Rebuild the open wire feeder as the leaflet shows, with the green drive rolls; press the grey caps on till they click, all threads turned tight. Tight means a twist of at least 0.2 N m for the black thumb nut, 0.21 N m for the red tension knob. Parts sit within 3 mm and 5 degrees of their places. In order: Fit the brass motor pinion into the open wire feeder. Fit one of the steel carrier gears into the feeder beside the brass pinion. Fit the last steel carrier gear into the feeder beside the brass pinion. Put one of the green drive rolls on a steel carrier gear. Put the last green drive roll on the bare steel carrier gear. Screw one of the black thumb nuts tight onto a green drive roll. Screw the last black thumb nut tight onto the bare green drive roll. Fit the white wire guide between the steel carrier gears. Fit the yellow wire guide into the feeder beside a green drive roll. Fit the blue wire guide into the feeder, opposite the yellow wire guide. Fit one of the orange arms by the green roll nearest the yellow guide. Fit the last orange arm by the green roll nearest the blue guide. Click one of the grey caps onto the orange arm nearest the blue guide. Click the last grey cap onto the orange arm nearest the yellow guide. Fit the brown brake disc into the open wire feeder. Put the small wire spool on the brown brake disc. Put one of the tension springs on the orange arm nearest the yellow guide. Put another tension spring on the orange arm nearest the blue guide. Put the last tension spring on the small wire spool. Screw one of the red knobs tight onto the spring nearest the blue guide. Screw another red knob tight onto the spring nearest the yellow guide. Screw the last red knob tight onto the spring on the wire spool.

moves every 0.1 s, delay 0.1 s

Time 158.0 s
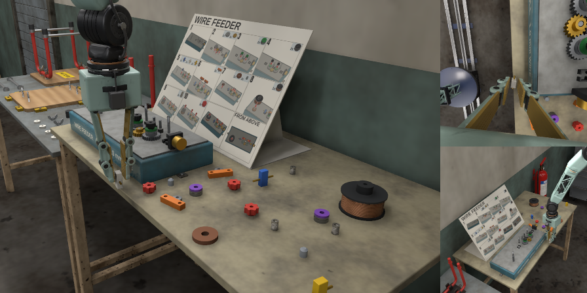C523 R438612478500600500588500547018e410422434

hold
hold
hold
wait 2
R500493500
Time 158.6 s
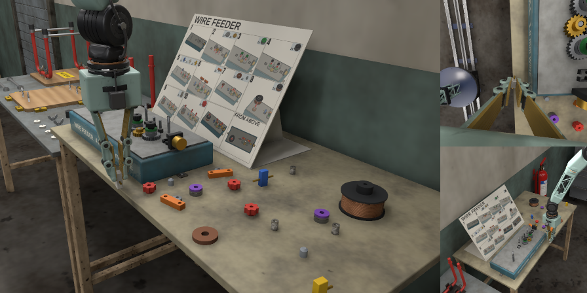C523 R438612478500600500588500547013e410422434

R500485501
R500472504
R502464509500499500500
R504457517499498500500
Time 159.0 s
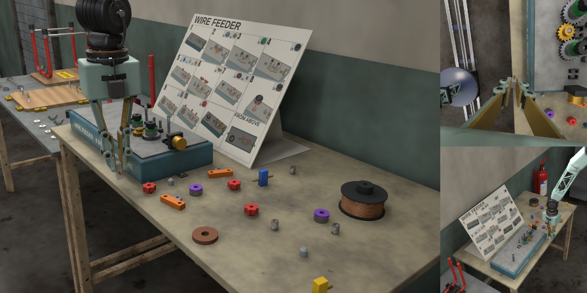C523 R439601480500600501588500548013e406415429

R507457526499497500500
R509461536499496501500
R511467542500496500500
R512474546500496500500
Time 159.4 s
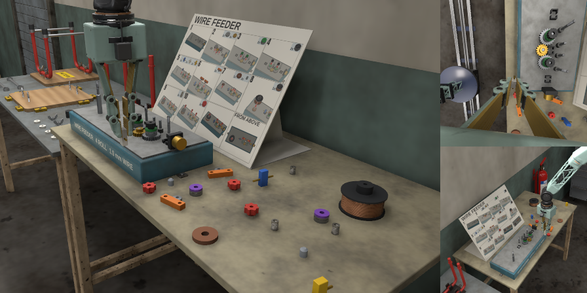C523 R442585494500600499585500552013e402412427

R512479549501495500500
R513485552501494500500
R513491552501495500500
R512503549502495499500
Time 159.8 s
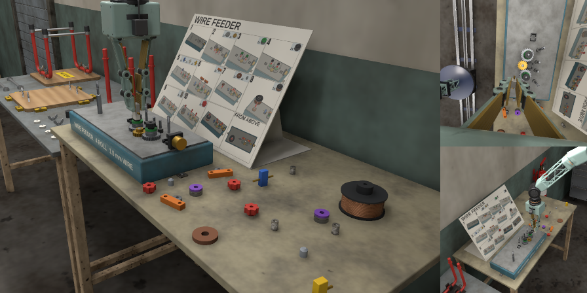C523 R446577514499600498581502558013e403419435

R511515543502496499500
R507524529502497499500
R504526516
R501521506503499499500
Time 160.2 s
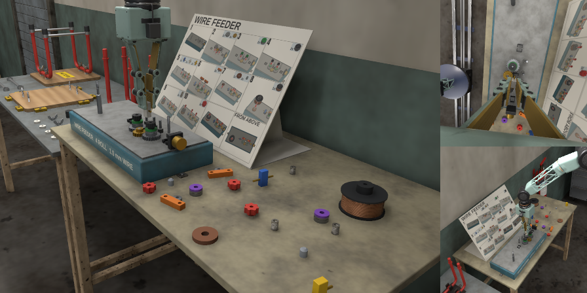C523 R449586528499600498579502562013e405430445

R501514502
hold
hold
R500500500
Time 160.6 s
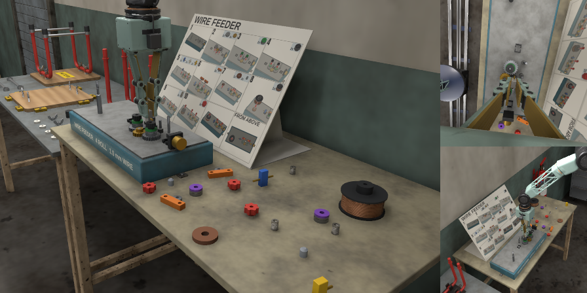C523 R449588528500600500578500562013e406431446

hold
hold
hold
R500504500
R500508500
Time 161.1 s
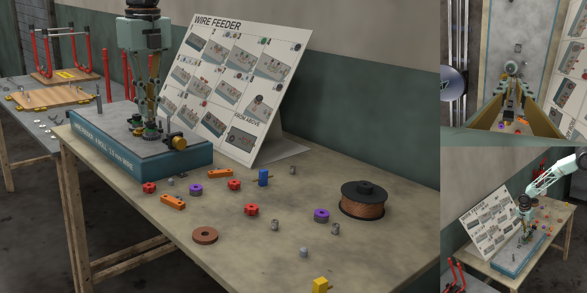C523 R449588528500600500578500562013e406431446

R500512500
R500512500
R500510500
R500506500
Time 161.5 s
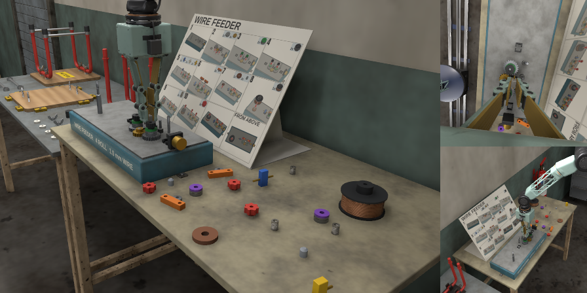C523 R449593528500600499578501562013e407434448

hold
hold
hold
R500500500500500500510
R500500500500500500505
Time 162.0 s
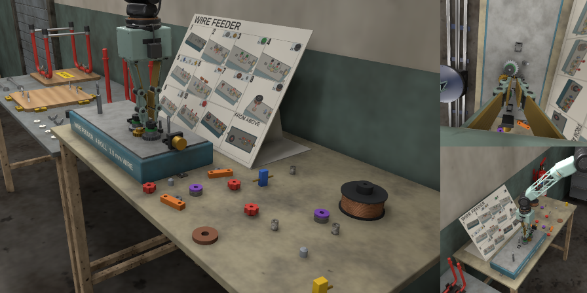C523 R449594528500600500578500562013e407434448

hold
hold
hold
hold
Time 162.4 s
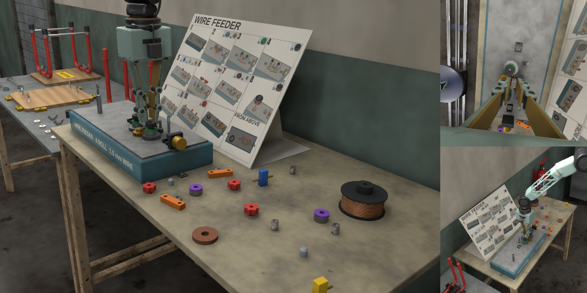C523 R449594528500600500578500562018e407434448

R500496500
R500490500
R501478498
R502467496500499500500
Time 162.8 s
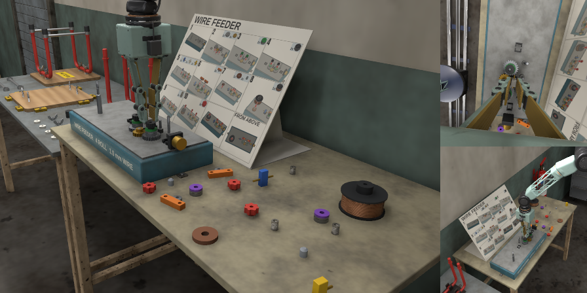C523 R450588527500600500578500562018e406432446

R508463486500496500500
R517469473500492500500
R524481461500489501500
R528492455499488501500
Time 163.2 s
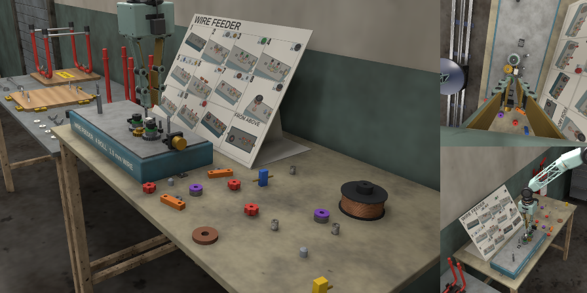C523 R456577518501600501571499570018e407422436

R529501452499487500514
R529506452499487500500
R529508452499487500500
R530508452498486500500
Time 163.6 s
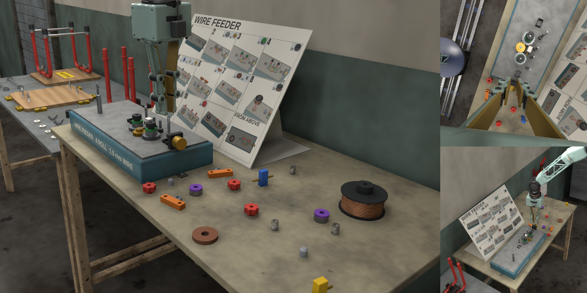C523 R468579498500600502557499582018e415417425

R529508452498486500500
R529508452498487499500
R529508452498487499500
R529507452499487499500
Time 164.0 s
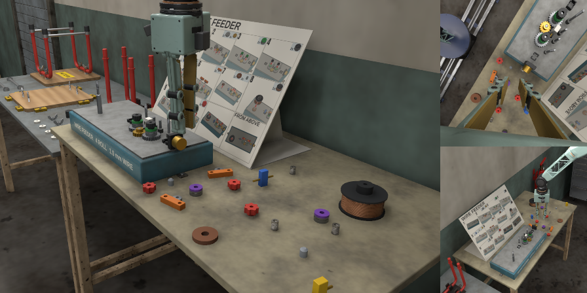C523 R481582478500600501539499592032e424415415

R530508452499487500500
R529507452499487500500
R529507453499487499500
R529507453498487499500
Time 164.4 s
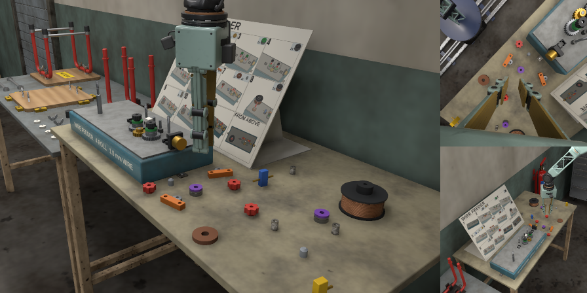C523 R494585458499600502520499598032e433414405

R528508452498487499500
R529508453499487499500
R529507452499487499500
R530508452499487499500
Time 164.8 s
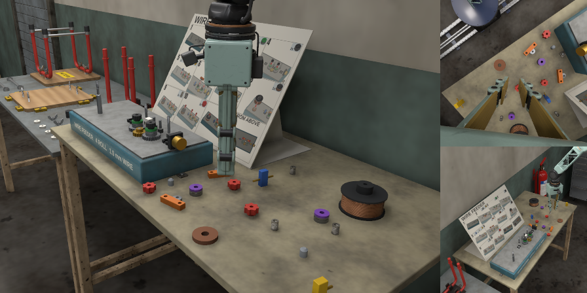C523 R507588438499600502500498600032e442415394

R529509452498487499500
R529508452498487499500
R529508453499487499500
R529508452499487499500
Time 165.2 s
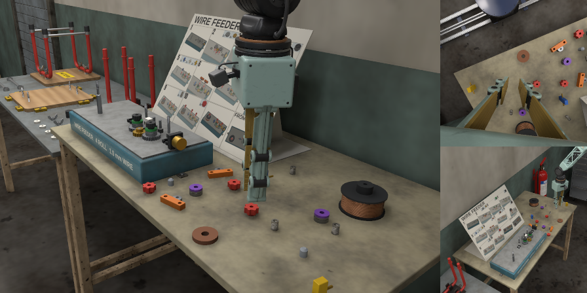C523 R519592418499600501481499598032e451418383

R529507452499487499500
R529507452498486499500
R528509453498487499500
R527510456499488498500
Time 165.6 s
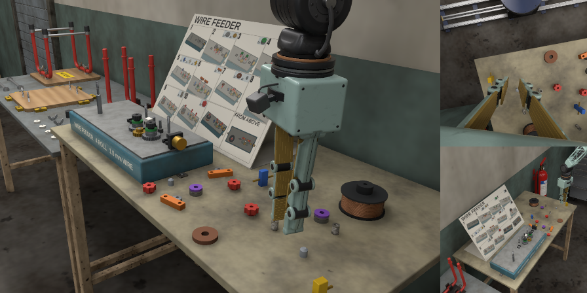C523 R532595398499600501461499592032e459422372

R523511462499490498500
R518513470499492499500
R512514481499495499500
R507512490498497499500
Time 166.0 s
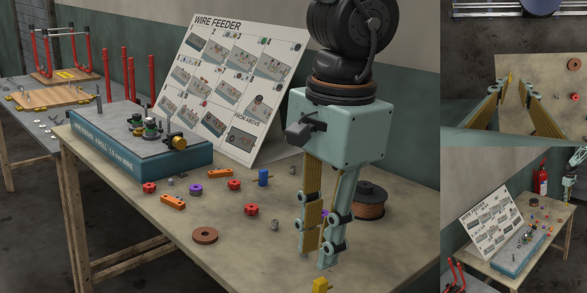C523 R540601385499600501450498587032e466427364

R502507497
hold
hold
R499499501500500499500
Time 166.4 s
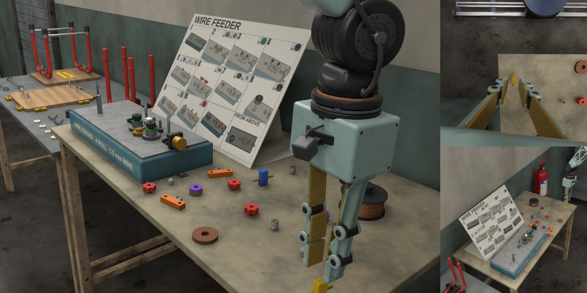C523 R541602384500600500449500586032e467428365

hold
R500500500
R500503500
R500508500
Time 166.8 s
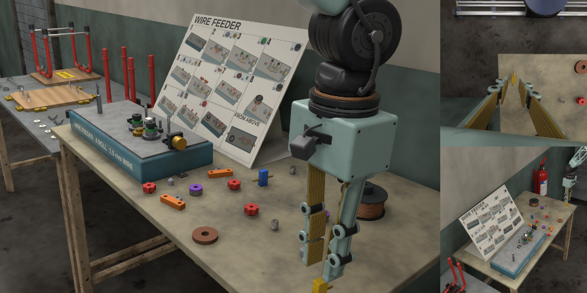C523 R541603384500600500449500586032e467428365

R500514500
R500519500
R500519500
R500514500
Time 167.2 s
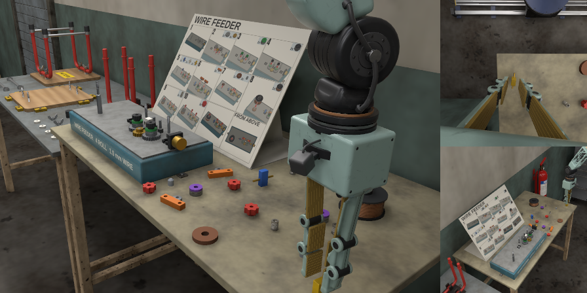C523 R541610384500600500449500586032e471432366

R500508500
hold
hold
hold
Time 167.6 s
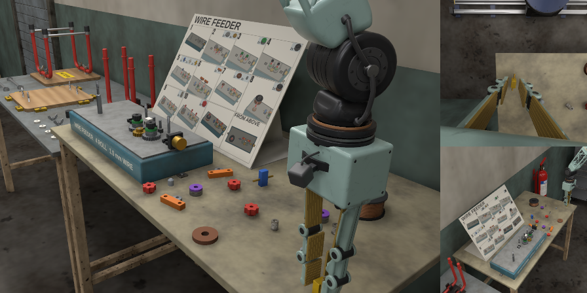C523 R541612384500600500449500586032e472433366

hold
R500500500500500500468
hold
hold
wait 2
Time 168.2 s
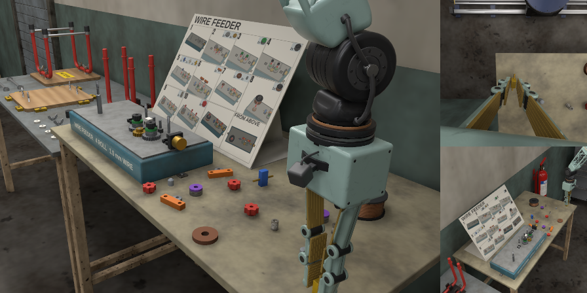C523 R541612384500600500449500586014e471433366

hold
hold
hold
R500493501
R499485502500501500500
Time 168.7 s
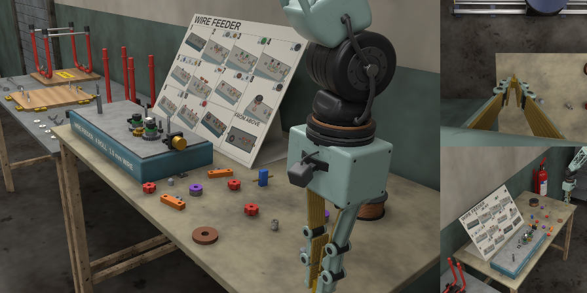C523 R541610384500600500449500586013e471433366

R496471506500502500500
R493462512500504500500
R487459524500508501500
R481463533500511501500
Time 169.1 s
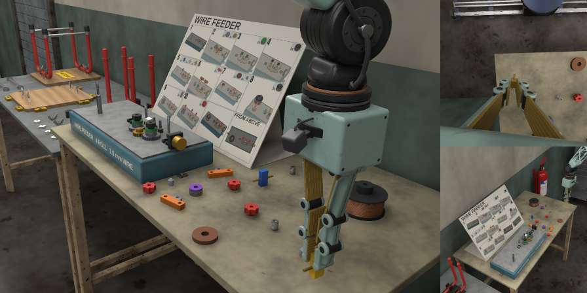C523 R537595391501600501457500590013e462423367

R476473541499513501500
R472479546500514501500
R472487549500515502500
R472491549501516502500
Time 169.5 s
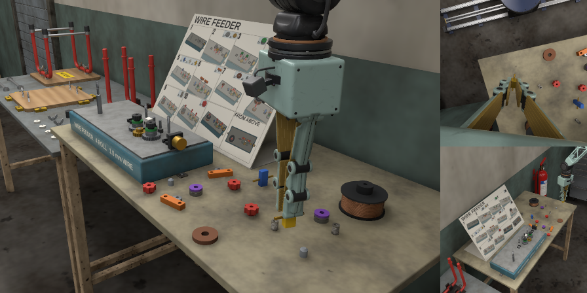C523 R526587408501600499474501597013e451416377

R472495549501516501500
R471496549501516501500
R470495550501516501500
R471495550502516501500
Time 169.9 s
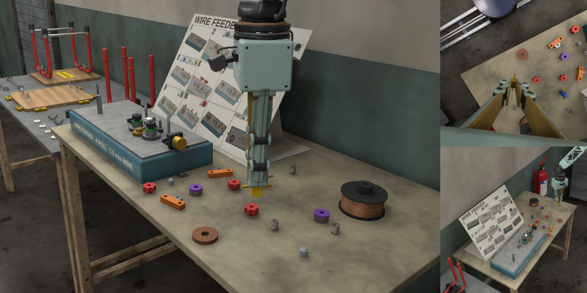C523 R514585428501600499498501600013e443414389

R471495550502516501500
R471496550502516501500
R471496550501516501500
R471496549501516501500
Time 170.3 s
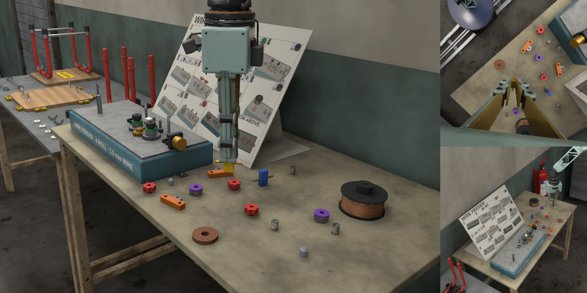C523 R501582449501600499522501598013e435413400

R471495549501516501500
R471495550502516501500
R472495550502515501500
R472496550502515501500
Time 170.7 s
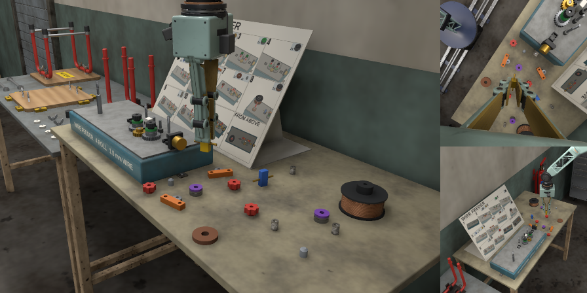C523 R488580470501600499544501590013e427414411

R471495550501516501500
R471495549501516501500
R472496549501516500500
R472500549502516500500
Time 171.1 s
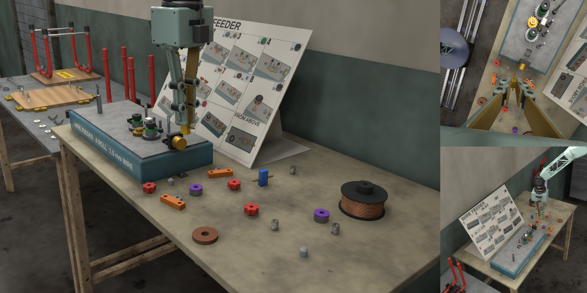C523 R476578490501600498564501577013e419417422

R473506547502515500500
R476512542502513500500
R484520529502509501500
R491525515502504501500
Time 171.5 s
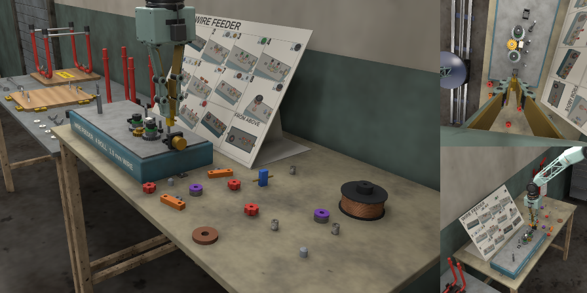C523 R465584508500600498578501562013e414423433

R498521505
R500514501502500500500
R501506499
hold
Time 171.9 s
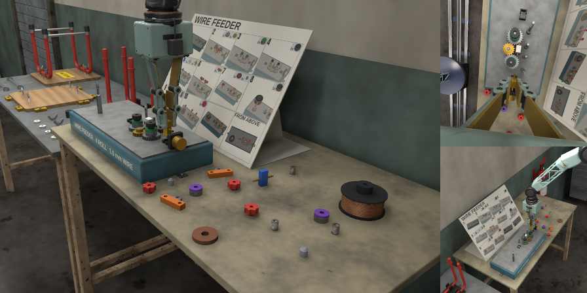C523 R465589508500600500578500562013e415426435

hold
R500500500
hold
R500503500
R500507500
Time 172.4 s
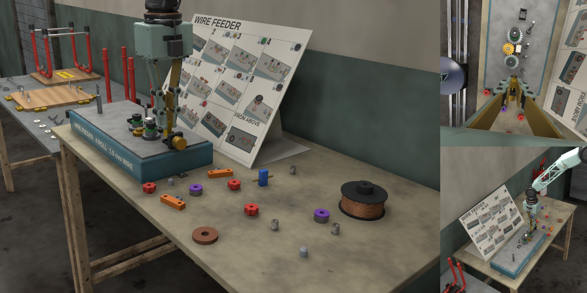C523 R465590508500600500578500562013e416426435

R500510500
R500510500
R500508500
R500506500
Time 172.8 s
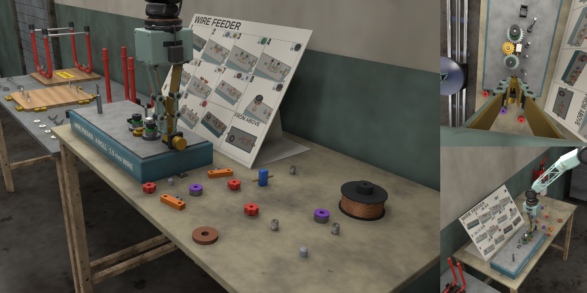C523 R465593508500600500578500562013e417428437

hold
hold
hold
hold
R500500500500500500513
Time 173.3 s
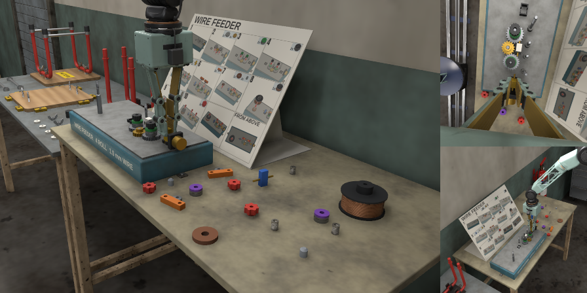C523 R465594508500600500578500562013e417429437

hold
hold
hold
hold
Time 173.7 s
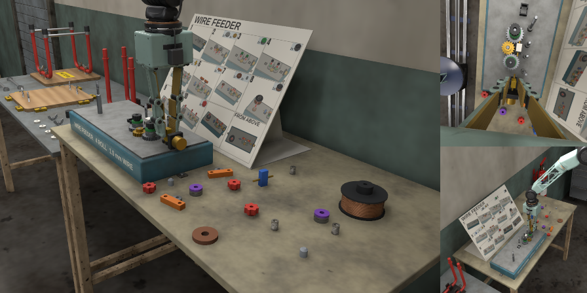C523 R465594508500600500578500562026e417429437

R500499500
R500495500
R500489500
R502479499500498500500
R506467497500496500500
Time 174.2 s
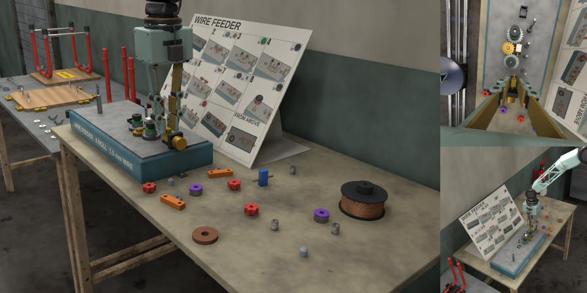C523 R465590508500600500578500563026e416426435

R514463494500492500500
R521470491499486500500
R527484489499482501500
R530496488499481501500
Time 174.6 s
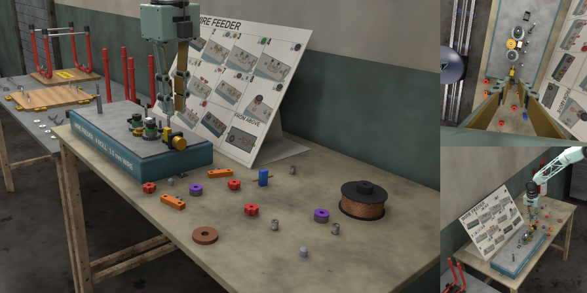C523 R473577505500600500565500576026e417421429

R530504487500481500506
R530510488500480500500
R529512487500480500500
R530513488500481499500
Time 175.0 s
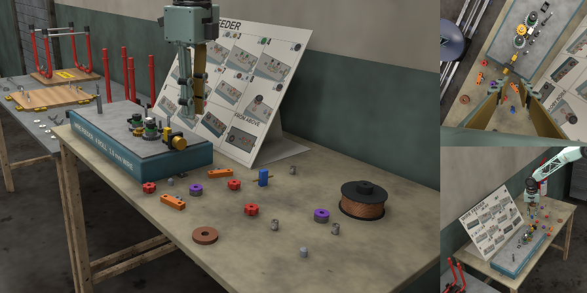C523 R487581499499600500537500593032e425426427

R530513488500481499500
R530512487500480499500
R530513487500480499500
R529512488500481499500
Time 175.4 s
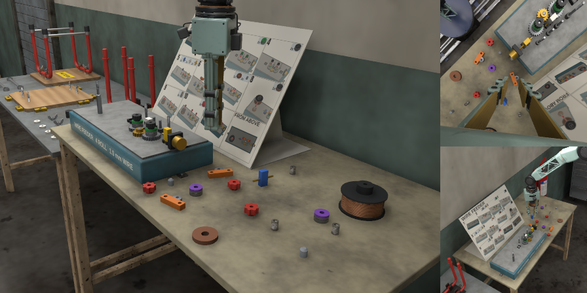C523 R498586495499600500512500599032e434431426

R529512488500481498500
R530514488500481499500
R529513488501481499500
R530513488501481499500
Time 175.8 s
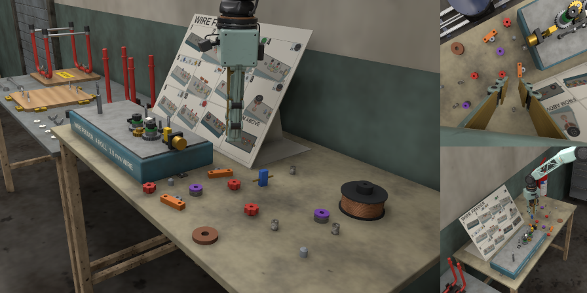C523 R511591490499600500483500599032e442437424

R529513487500481499500
R528513488500482498500
R524516490500484499500
R519516492501487499500
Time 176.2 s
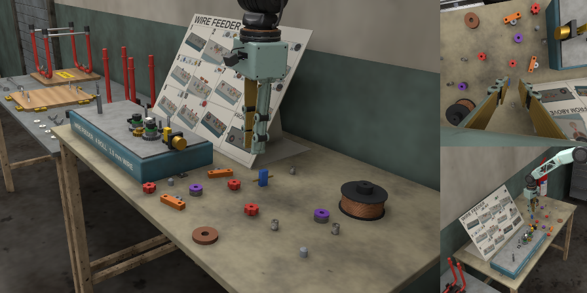C523 R523597485499600500455500590032e450444423

R514516494500491499500
R507513497
R502508500500499498500
hold
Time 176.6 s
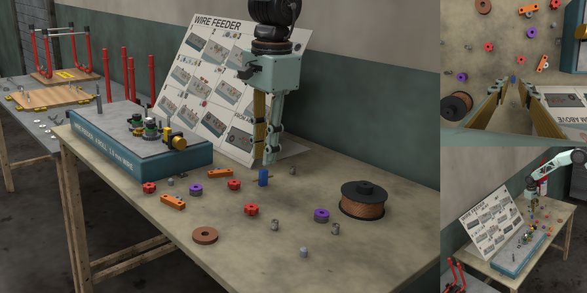C523 R526602484499600500450500587032e453449423

hold
hold
R500500500500500500500
R500503500
R500508500
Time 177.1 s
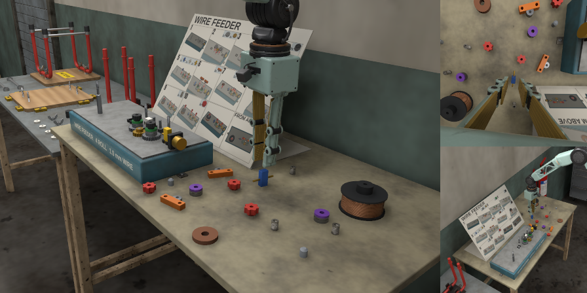C523 R526602484500600500450500587032e453448423

R500514500
R500520500
R500519500
R500514500
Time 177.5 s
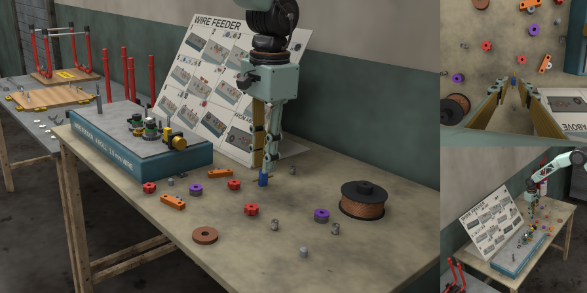C523 R526609484500600500450500587032e455453424

R500507500
hold
R500501500
hold
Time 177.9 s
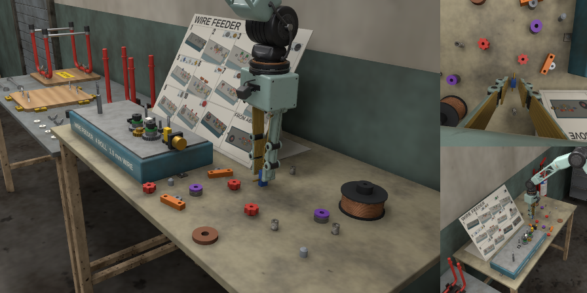C523 R526612484500600500450500587032e456454425

hold
R500500500500500500468
hold
hold
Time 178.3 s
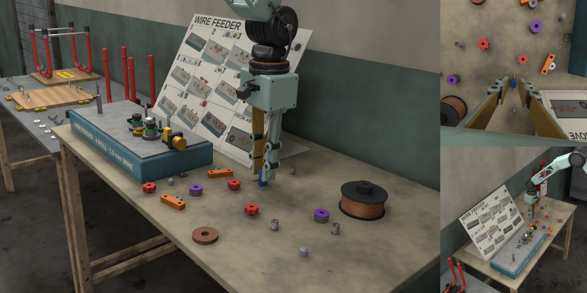C523 R526612484500600500450500587022e456454425

hold
hold
hold
hold
